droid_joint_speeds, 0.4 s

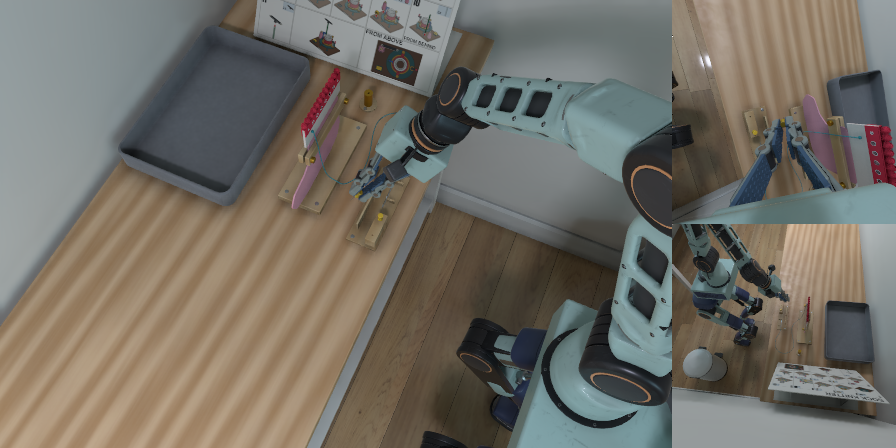R joints 2 10 -31 125 49 39 16, 467 -131 919, 45 19 -87, 88 4 46, 8. Torso joints 254. Base. Camera 262 346 1825, 22 -39 -89, -90 -44 -3

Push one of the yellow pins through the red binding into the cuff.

[0.37, 0.01, 0.09, 0.24, 1.18, 0.17, -1.36, 1.00, 0.000, 0.000, 0.000, 0.000]
